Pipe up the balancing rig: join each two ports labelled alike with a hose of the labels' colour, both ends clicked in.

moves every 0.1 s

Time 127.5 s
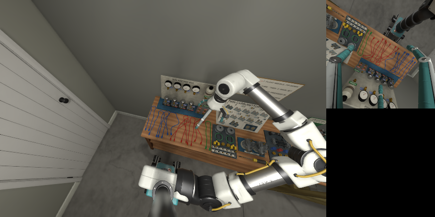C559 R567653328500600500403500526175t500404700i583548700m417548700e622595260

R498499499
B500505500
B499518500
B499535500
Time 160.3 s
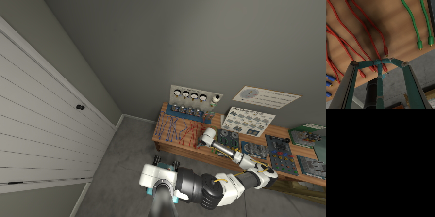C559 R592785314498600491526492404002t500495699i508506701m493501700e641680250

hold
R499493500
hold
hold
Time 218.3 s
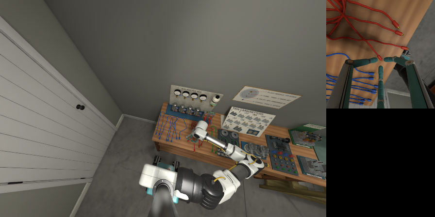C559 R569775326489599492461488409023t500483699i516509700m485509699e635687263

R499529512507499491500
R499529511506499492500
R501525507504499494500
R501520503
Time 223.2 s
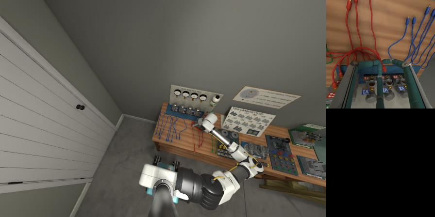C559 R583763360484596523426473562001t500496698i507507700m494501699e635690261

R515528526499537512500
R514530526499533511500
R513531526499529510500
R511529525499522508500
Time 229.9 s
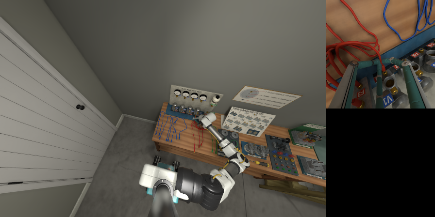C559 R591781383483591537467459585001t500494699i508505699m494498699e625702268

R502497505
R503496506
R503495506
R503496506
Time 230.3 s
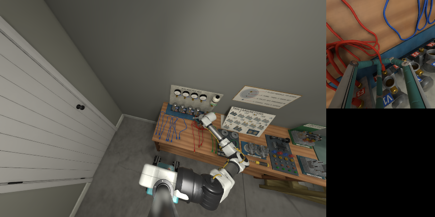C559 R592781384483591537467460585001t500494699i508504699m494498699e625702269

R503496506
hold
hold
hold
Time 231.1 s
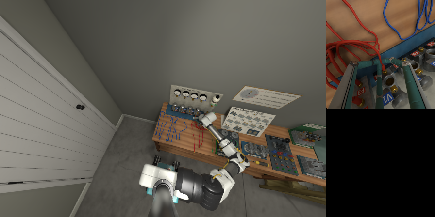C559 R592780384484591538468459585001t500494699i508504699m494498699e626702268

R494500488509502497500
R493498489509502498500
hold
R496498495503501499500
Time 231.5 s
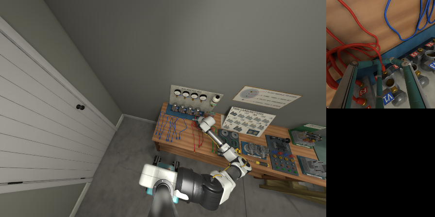C559 R590780381487588546468452582001t500494699i507505699m494498699e627704261

hold
hold
hold
hold
R499498498
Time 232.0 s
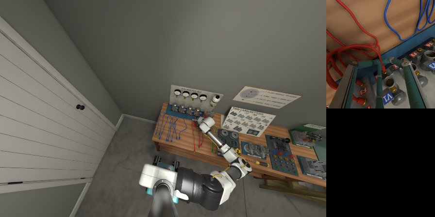C559 R590780381487587547468451581001t500494699i507505699m494498699e627704260

hold
R499497500
R499498502
R500499503
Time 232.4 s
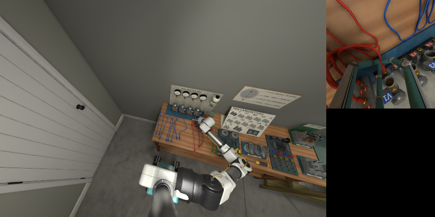C559 R590780381488587547468451581001t500494699i507505699m494498699e627704260

R500501504
R500501503
R500501504
R500501503
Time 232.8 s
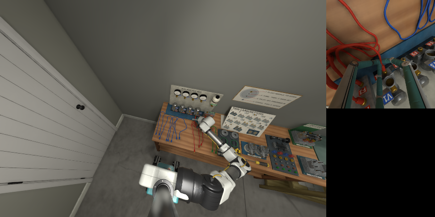C559 R591780382487587547468451581001t500494699i507505699m494498699e626704261

R500501504
R500500503
R501498504
R502497504
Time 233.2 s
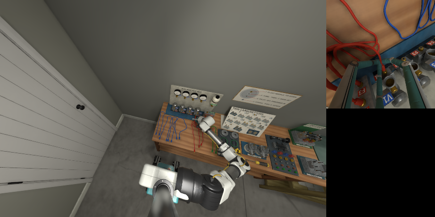C559 R591781383487587547468452582001t500494699i508505699m494498699e626705262

R503496505
R504496505
R503495505
R503496504
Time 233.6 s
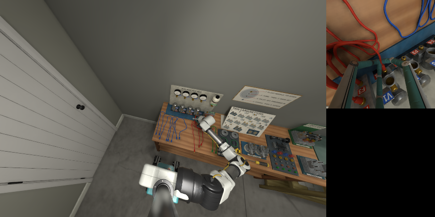C559 R592780384487587547468452582001t500494699i508504699m494498699e626704263

hold
hold
hold
R501498505t500527488i466480481m533486482
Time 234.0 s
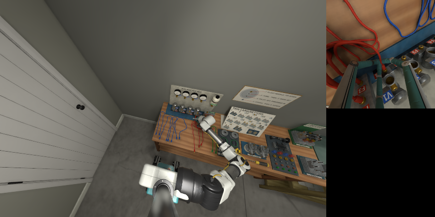C559 R592780385487587547468452582001t500494699i508504699m494498699e626704263

R502498507t500528488i465480481
R502498510t500528487m534486481
R503497512
R503495515
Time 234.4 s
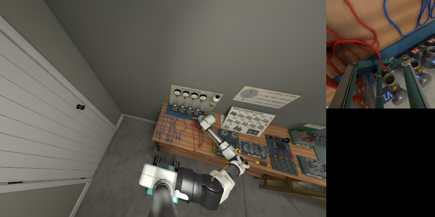C559 R593781386487588546468452582001t500494699i508504699m494497699e626704265

R503494517m534486481
R503493518
R502493516
hold
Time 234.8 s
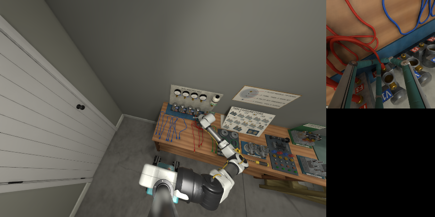C559 R593780389487588545468453582003t500491699i508500699m495495698e625704268

R502494513
hold
hold
R501496507
R500498501
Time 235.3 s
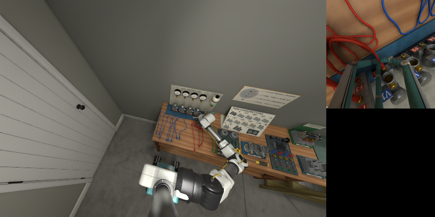C559 R593780389487588545468453582004t500491699i508499699m495494698e624704269

R499500496
R498501493m532488483
R498501494t500522491i474490488m523493489
R498500495t500504497i493500496m504503497
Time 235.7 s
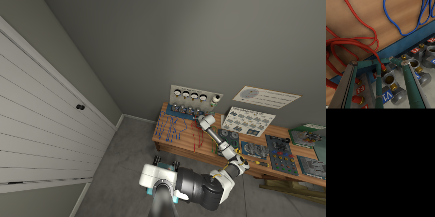C559 R593781386488587547468452582002t500492699i508501698m494496698e625705264

Rt500491500i506507500m491511501
Rt500489501i508508502m490512502
Rt500490502i509506502m490513503
Rt500497501i504502501m493510502
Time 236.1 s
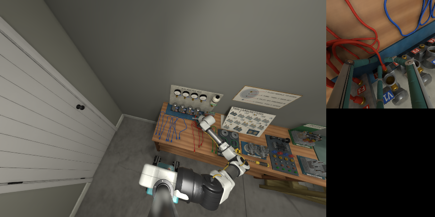C559 R593781385488587547468451582024t500481700i516510700m484507699e625705263

Ri501500500m496508501
Ri499499500
R498499499m501504500
R498499498m502502500
R498496496m503501500
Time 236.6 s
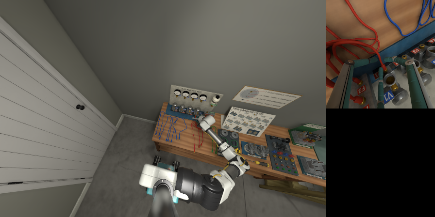C559 R592781385488587547468451581027t500482700i516509700m480512700e625705263

R498492494m504500500
R498485487m505500500
R497479479m506499499
R495473469500498499500m502497499e519481477
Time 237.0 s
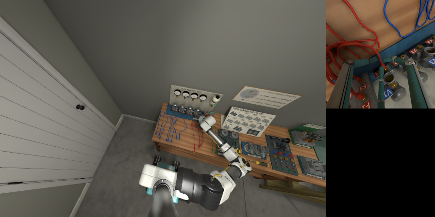C559 R592778382488587547468451581024t500482700i516509700m485512700e627703260

R492470462499495497500
R491470457499489494500m499498500
R490473456498484491500
R491479458497477488500
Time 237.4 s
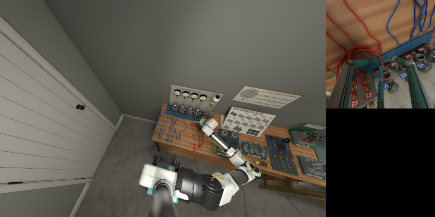C559 R590769370488588546459454579023t500482700i516509700m485509700e634696252

R492485463497471486500
R493490467496466484500
R493493469496463484500
R494494470495461484500
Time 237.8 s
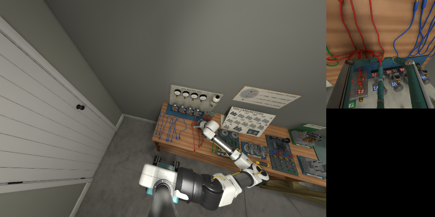C559 R588765358489592539428466561023t500482700i516509700m485509700e637690249

R494495470495461484500
R495495471495460485500
R495495471495460486500
R495495471495459487500
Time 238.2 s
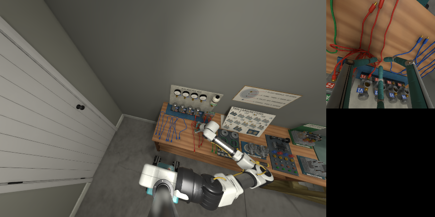C559 R587764348490595529405482525023t500482700i516509700m485509700e639685249

R495495471495459488500
R495495471495459489500
R494495471495459490500
R495495471495458491500
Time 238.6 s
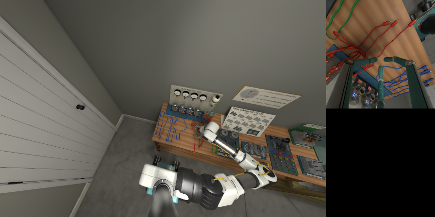C559 R585763339491598520402495481023t500482700i516509700m485509700e641681248

R495495470494458492500
R495496470494458493500
R494496471494458494500
R495499471494458495500e503489498
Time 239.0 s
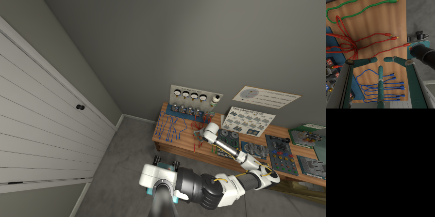C559 R584762329492599510420500440023t500482700i516509700m485509700e641679247

R495501471494457496500
R495505471494457497500
R495509471493458498500
R495512471493458499500
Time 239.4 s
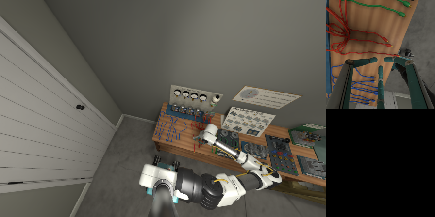C559 R583764319494600500456497410023t500482700i516509700m485509700e642677247

R495514471493458500500
R494515471493458501500
R495515472493460502500
R495514475494465503500
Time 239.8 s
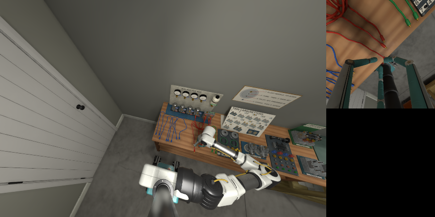C559 R582769310496599490500490401023t500482700i516509700m485509700e642678248

R496512480495470503500
R497509484496478503500
R498505489497484502500
R498502493
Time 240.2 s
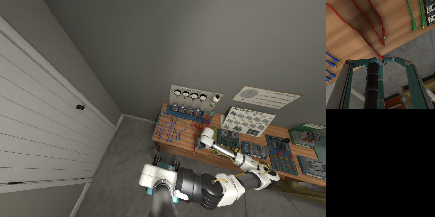C559 R581772304496599484528486405023t500482700i516509700m485509700e641679248

hold
hold
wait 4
R498500500
hold
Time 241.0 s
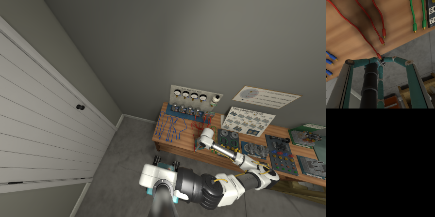C559 R581773303496598483531485406023t500482700i516509700m485509700e641679248

hold
R499499500
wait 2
R498503502501499500500
R497510504502499499500
R495520508504499499500
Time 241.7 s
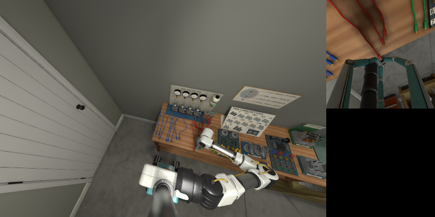C559 R581774304496599484532486406023t500482700i516509700m485509700e641680249

R494529511505499499500
R495533512506499499500
R495533511506499499500
R496528506
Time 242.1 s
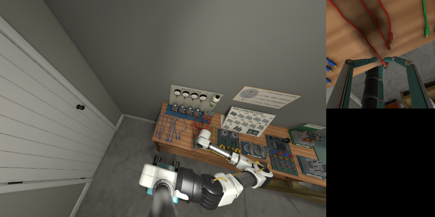C559 R580784308498599489533490406023t500482700i516509700m485509700e639685250

R497522501
R498514498
R498508497t500504500i497499500m502498500
R498504497t500506500i495497500m504497500
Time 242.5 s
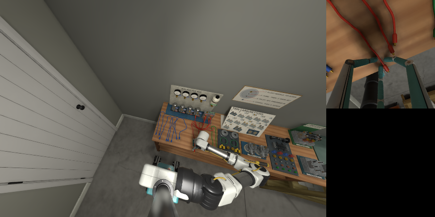C559 R580790308498600491533492406021t500483700i515509700m485509700e638688250

R498502498t500506500m504497500
R499501498t500506500i495497500m505498500
Rt500506500i495497500m505498500
Rt500506500i495497500m505498500
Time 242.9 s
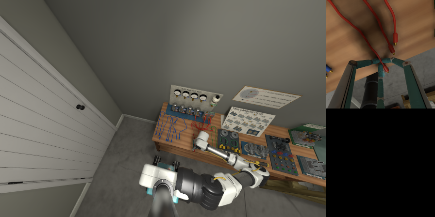C559 R579790308498600491533492406009t500490700i510506700m490506700e638688250

Rt500507499i494496499m505497499
Rt500508499i493496499m506496499
Rt500503499i497498499m507496499
hold
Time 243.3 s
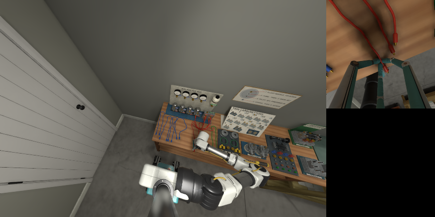C559 R580790308498600491533493406006t500492701i509506701m492503701e638688250

R500501498m507497499
R500498498t500504499i496497498m504499499
R500494499t500510496i488493495m511495495
R499486499t500516494i480488491m518490491
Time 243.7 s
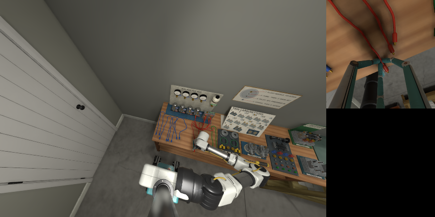C559 R580790308498600491533492406004t500492700i510506701m494503700e638688250

R499479500t500519492i475485488m523488488
R498479499
R498482499
hold
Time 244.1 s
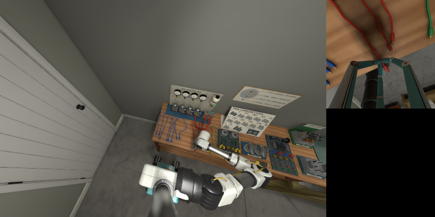C559 R580784308498600491533492406001t500495699i509505701m494502700e639686249

R499493500
hold
hold
hold
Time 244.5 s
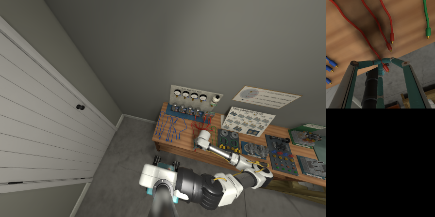C559 R580783308498600491533492406001t500495699i509505701m494502700e639685249

R497495502500503499500t500519492i472484486m526486487
R494490506501507499500t500523489i467481482m531484483
R490480514501513499500t500524489i466481482m532483482
R486472521502519499500e499495514
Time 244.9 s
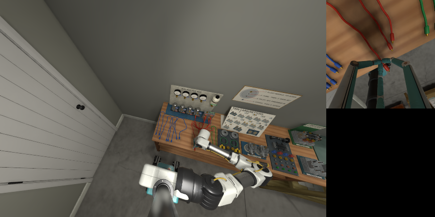C559 R578780310498600492525492403001t500495699i509505700m495502700e639685251

R481462529503527499500i466480482
R477455535503533499500
R477455537503538499500
R479459537503541499500
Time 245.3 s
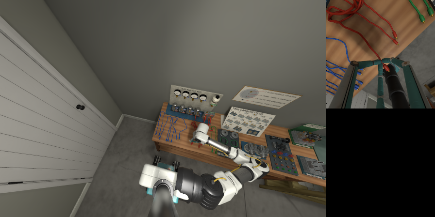C559 R572767322497600496490496401001t500495699i509505700m495502700e637684258

R484468533503542500500
R488477530503543501500
R492486526503543501500
R495492523503543502500
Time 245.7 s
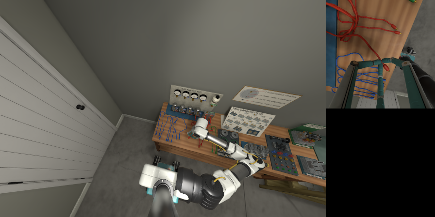C559 R568760332495600501446498416001t500495699i509505700m495502700e635686265

R497497522503543502500
R498498521503543503500
R498499521503543503500
R498499521503543504500
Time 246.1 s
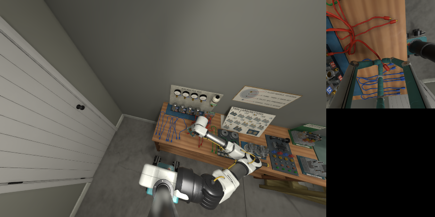C559 R568759339494600506414498450001t500496699i509505700m495502700e633688266

R498499522503543505500
R498499521503542505500
R497500521502542506500
R497499521502542506500e495508503
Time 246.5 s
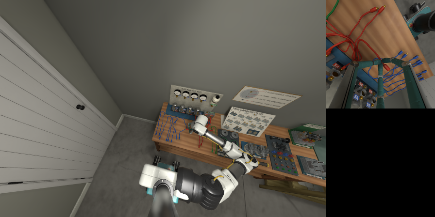C559 R567759346492599512400493494001t500496699i509505700m495502700e631692267

R497500522502543507500
R498501522502543507500
R498505524502542508500
R498509526501542509500
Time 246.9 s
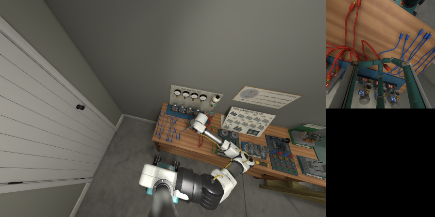C559 R567760354492598518409485539001t500496699i509505700m495502700e629695269

R499515529501542510500
R499519531501542510500
R500524533501541510500
R500527535501539510500
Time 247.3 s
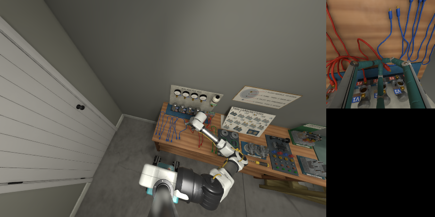C559 R567766364490597522438476574001t500496699i509505700m495502700e624702271

R500528535501536510500
R501528534501532509500
R503526531501526507500
R503524528501520505500
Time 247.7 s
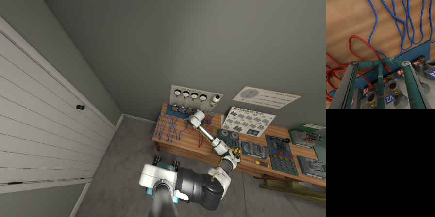C559 R568775375489596526469471591001t500496699i509505700m495502700e617709274

R504520523501514504500
R503516519500510503500
R503511513
R501508509500504501500
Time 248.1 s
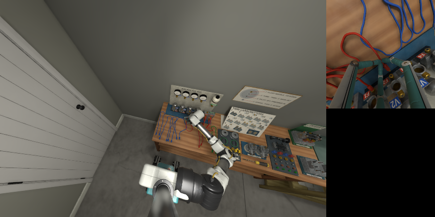C559 R569781382488595527480471594001t500496699i509505700m495502700e613712276

R501504505
hold
hold
hold
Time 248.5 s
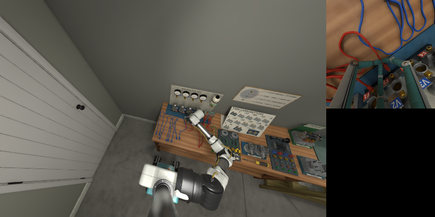C559 R570782383488595528482470594001t500496699i509505700m495502700e612713277

hold
R500498502
R502497504
R504496508
R505496510
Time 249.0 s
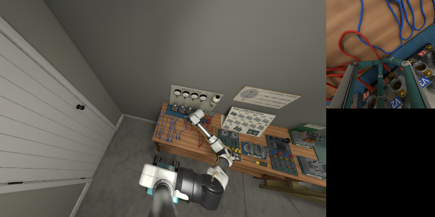C559 R571782384488595528481470594001t500496699i509505700m495502700e612712278

R504498509
R503499507
R501501505
R501501503
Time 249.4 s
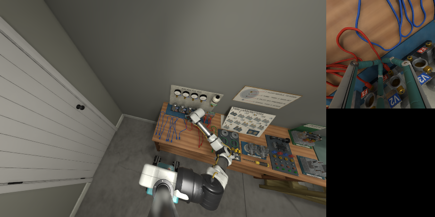C559 R572781387488595528482470594001t500496699i509505700m495502700e611712280

R500502503
R500502503
R500502503
R500502503
